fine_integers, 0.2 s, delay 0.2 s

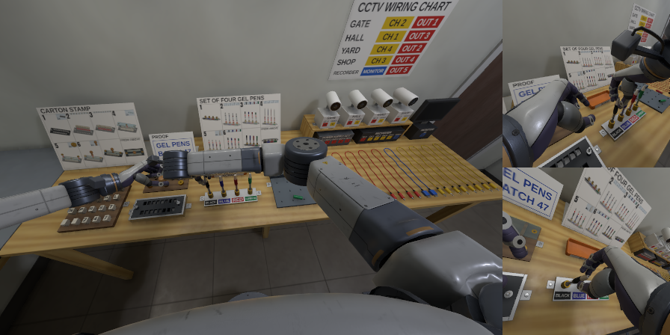R 541 121 138, 0 0 -100, 93 -37 0, 17, tips 15 31 125, 23 63 125, 7 63 126, -10 39 64, -21 39 58. L 533 250 174, 3 -73 -68, -92 24 -30, 10, tips 15 -29 124, 15 -64 125, 7 -44 74, -10 -40 66, -21 -39 60. Base. Head -7 49. Camera 128 -8 656, 66 -8 -75, -12 -99 0
54121,12137,13792,26004,17611,16,1702,1488,3084,12476,2340,6304,12546,654,6267,12566,-957,3921,6399,-2133,3942,5840,53333,24994,17443,14249,-21119,9464,1000,1521,-2898,12403,1544,-6428,12486,651,-4369,7410,-992,-4006,6597,-2101,-3898,5953,0,0,0,-1195,8491

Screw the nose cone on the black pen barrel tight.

54055,11935,13789,15836,27085,-21,1730,1505,3098,12477,2338,6306,12546,657,6284,12573,-957,4021,6499,-2133,3942,5940,53343,24892,17479,14253,-21130,9451,1019,1524,-2852,12404,1533,-6443,12485,642,-4362,7338,-995,-4005,6598,-2069,-3901,5964,-2,-16,-3,-1187,8494
